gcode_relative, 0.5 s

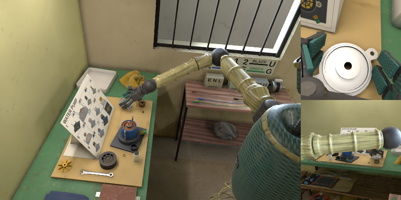R 886 -424 52, 73 7 -67, 10 -100 0, 90. Base. Camera 474 679 1065, 16 -75 -65, -97 -24 5

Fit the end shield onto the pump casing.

G91 G1 X-27.3 Y72.9 Z57.9 A-0.5 B0.6 C-13.7 S84.3
